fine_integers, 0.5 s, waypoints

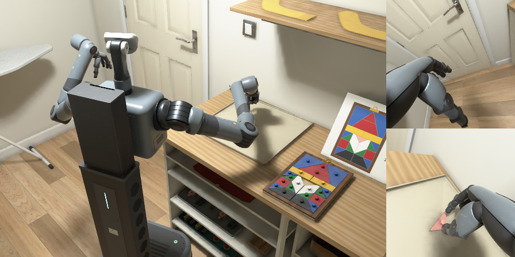R 668 -328 51, 0 0 -100, 100 8 0, 13, tips 16 26 124, 25 67 126, 6 44 75, -13 40 66. L 451 426 228, 0 0 -100, -100 0 0, 96, tips 17 13 122, 29 -106 123, 6 -107 125, -18 -107 121. Base. Camera -999 -796 1105, 74 36 -57, 42 -91 -3
66761,-32837,5142,-21318,-23047,74,1336,1646,2577,12387,2534,6735,12556,560,4392,7482,-1312,4034,6636,45064,42616,22794,22211,-22212,-3,9600,1685,1264,12196,2906,-10598,12349,560,-10691,12459,-1799,-10702,12099,0,0,0

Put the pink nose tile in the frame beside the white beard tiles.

66854,-32904,3202,-21324,-23040,69,0,1655,3503,12289,2365,5305,12544,560,4393,7492,-1320,4036,6569,45056,42614,22801,22215,-22218,-9,9600,1685,1264,12196,2906,-10598,12349,560,-10691,12459,-1799,-10702,12099,1,-26,1
